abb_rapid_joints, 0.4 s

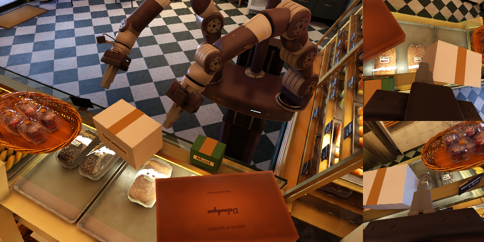R joints 49 6 11 113 78 37 80, 454 -444 156, 79 -2 -61, -12 -99 -12, 0. L joints -36 28 -4 85 -8 34 33, 536 -138 177, 54 -29 -79, -21 -95 21, 0. Torso joints 980. Camera 988 123 724, -63 -30 -72, -45 89 2
T_ROB_R: MoveAbsJ [49.2,6.4,10.8,112.6,78.1,37.1,79.9], vmax, fine, tool0;
T_ROB_R: g_MoveTo 0.0;
T_ROB_L: MoveAbsJ [-36.1,28.4,-4.3,85.1,-8.2,33.6,33.0], vmax, fine, tool0;
T_ROB_L: g_MoveTo 0.0;
Set_torso [980.2];

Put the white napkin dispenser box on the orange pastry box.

T_ROB_R: MoveAbsJ [48.1,7.0,11.5,111.1,81.2,36.6,76.9], vmax, fine, tool0;
T_ROB_R: g_MoveTo 0.2;
T_ROB_L: MoveAbsJ [-37.3,30.2,-4.6,82.7,-8.9,32.6,26.4], vmax, fine, tool0;
